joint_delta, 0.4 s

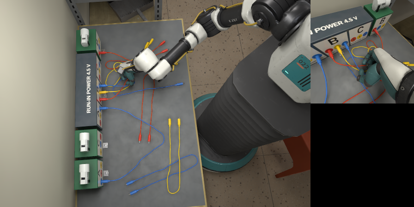R joints -10 34 102 9 -76 110, 389 -457 57, 37 26 -89, 0 -96 -28, 8, tips 17 30 106, 18 63 108, 7 43 74, -10 40 66, -22 39 59. Torso joints 418. Base. Camera 548 -57 1094, -18 -22 -96, -77 64 0

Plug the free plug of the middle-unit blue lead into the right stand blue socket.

R404558551545622399501t501500500i500500500m500500500r500500499l500500500 B500500500
